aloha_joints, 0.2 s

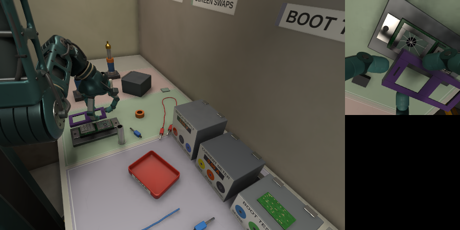R joints -77 -21 124 -39 -92 -109, 191 166 61, 1 -1 -100, -100 -1 -1, 50, tips 0 -27 142, 31 18 141, -32 19 145. Torso joints 814. Base. Camera 143 -403 468, 43 67 -61, 87 -49 7
[-1.342, -0.368, 2.166, -0.682, -1.601, -1.904, 0.34, 0.000, -0.027, 0.142, 0.031, 0.018, 0.141, -0.032, 0.019, 0.145, 0.814, 0.000, 0.000, 0.000]

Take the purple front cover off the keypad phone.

[-1.415, -0.197, 2.019, -0.686, -1.682, -1.898, 0.23, 0.000, -0.026, 0.141, 0.015, 0.010, 0.133, -0.015, 0.009, 0.137, 0.814, 0.000, 0.000, 0.000]
